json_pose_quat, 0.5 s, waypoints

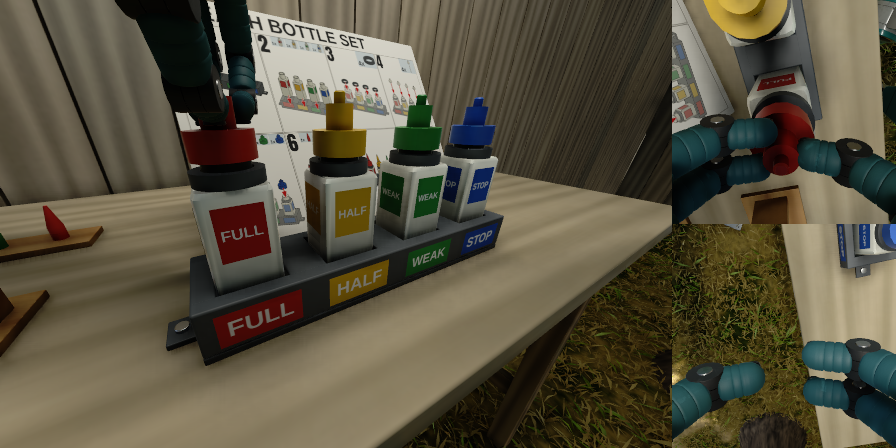R 359 -260 254, 1 1 -100, 94 34 1, 20, tips 0 -19 129, 12 18 131, -12 18 131. L 339 67 140, -1 -1 -100, -98 -22 1, 10, tips 0 15 129, 12 -12 130, -12 -14 131. Base. Head 0 25. Camera 188 0 146, 91 0 -42, 0 -100 0
{"right": {"position": [0.359, -0.260, 0.254], "rotation": [0.000, -0.574, -0.819, -0.005], "gripper": 0.020, "thumb": [0.000, -0.019, 0.129], "index": [0.012, 0.018, 0.131], "middle": [-0.012, 0.018, 0.131]}, "left": {"position": [0.339, 0.067, 0.140], "rotation": [0.004, 0.781, -0.625, 0.000], "gripper": 0.010, "thumb": [0.000, 0.015, 0.129], "index": [0.012, -0.012, 0.130], "middle": [-0.012, -0.014, 0.131]}, "base": [0.000, 0.000, 0.000], "head": [-0.001, 0.428]}

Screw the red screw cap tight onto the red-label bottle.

{"right": {"position": [0.358, -0.260, 0.254], "thumb": [0.000, -0.019, 0.130]}, "left": {"position": [0.339, 0.068, 0.140], "rotation": [0.005, 0.355, -0.935, 0.001], "gripper": 0.000, "thumb": [0.000, 0.007, 0.125], "index": [0.012, -0.006, 0.127], "middle": [-0.012, -0.005, 0.126]}}
